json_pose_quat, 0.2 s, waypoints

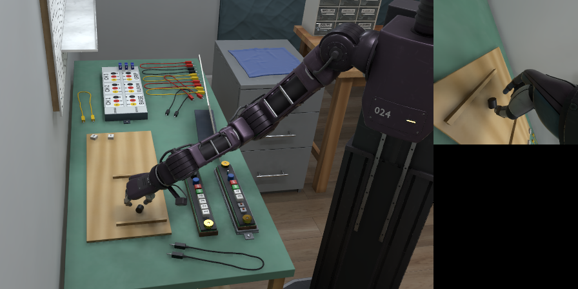R 368 -531 48, -31 -35 -88, 74 -67 0, 17, tips 13 19 105, 13 61 106, 5 37 63, -8 34 56, -18 34 49. Base. Camera 1137 135 896, -73 -42 -54, -54 84 7
{"arm": {"position": [0.368, -0.531, 0.048], "rotation": [0.099, 0.886, 0.395, -0.221], "gripper": 0.017, "thumb": [0.013, 0.019, 0.105], "index": [0.013, 0.061, 0.106], "middle": [0.005, 0.037, 0.063], "ring": [-0.008, 0.034, 0.056], "little": [-0.018, 0.034, 0.049]}, "base": [0.000, 0.000, 0.000]}

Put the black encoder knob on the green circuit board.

{"arm": {"position": [0.370, -0.530, 0.045], "rotation": [0.082, 0.916, 0.264, -0.290], "index": [0.013, 0.060, 0.106], "middle": [0.005, 0.037, 0.062], "ring": [-0.008, 0.034, 0.055]}}
